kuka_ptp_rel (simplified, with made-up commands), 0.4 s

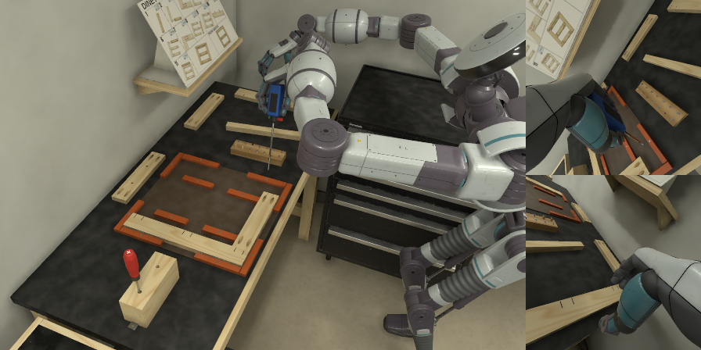R joints 99 80 -79 71 126 -47 -53, 743 -693 124, 17 9 -98, 87 44 19, 72, tips 22 12 153, 29 105 155, 6 104 155. L joints 120 5 -83 94 58 -101 53, 697 -195 269, 3 39 -92, -92 37 12, 35, tips 22 -30 153, 29 -86 155, 6 -86 154. Torso joints 443. Base. Camera 613 1142 1154, 7 -74 -66, -99 -11 3

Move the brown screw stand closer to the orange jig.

R: PTP_REL {A1 0.07, A2 0.01, A3 0.03, A4 0.01, A5 -0.05, A6 -0.04, A7 0.05}
R: GRIP(72.3)
L: PTP_REL {A1 4.64, A2 -1.08, A3 -14.12, A4 2.70, A5 1.34, A6 -2.43, A7 -8.54}
L: GRIP(20.8)
